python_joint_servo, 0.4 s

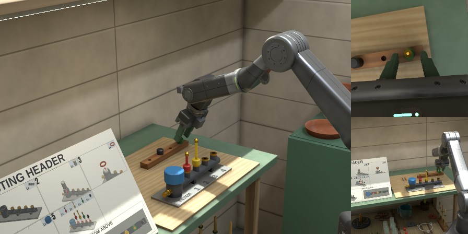R joints 48 62 49 0 40 0, 534 -622 58, 31 -34 -89, -74 -67 0, 42. Torso joints 474. Camera 792 1131 796, -12 -93 -35, -99 14 -1
arm.servo_j([0.835, 1.089, 0.863, 0.000, 0.704, 0.000])
arm.gripper.move(0.042)
torso.move(0.474)

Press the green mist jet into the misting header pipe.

arm.servo_j([0.835, 1.119, 0.839, 0.000, 0.697, 0.000])
arm.gripper.move(0.034)
